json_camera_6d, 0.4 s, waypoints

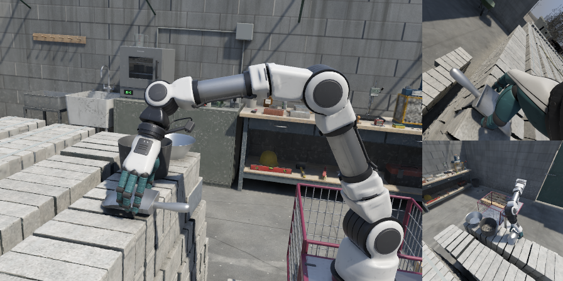R -163 130 794, -18 90 40, -20 36 -91, 76, tips 15 6 124, 21 97 127, 4 97 126, -12 93 121. Camera 1481, 7 -96 -26
{"arm": {"position": [-0.163, 0.130, 0.794], "rotation": [0.963, 0.241, -0.118, -0.202, 0.364, -0.909], "gripper": 0.076, "thumb": [0.015, 0.006, 0.124], "index": [0.021, 0.097, 0.127], "middle": [0.004, 0.097, 0.126], "ring": [-0.012, 0.093, 0.121]}}

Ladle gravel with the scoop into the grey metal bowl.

{"arm": {"position": [-0.162, 0.129, 0.794], "rotation": [0.964, 0.239, -0.121, -0.204, 0.364, -0.909], "gripper": 0.091, "thumb": [0.015, -0.006, 0.124], "index": [0.021, 0.103, 0.125], "middle": [0.004, 0.098, 0.125], "ring": [-0.012, 0.099, 0.122]}}
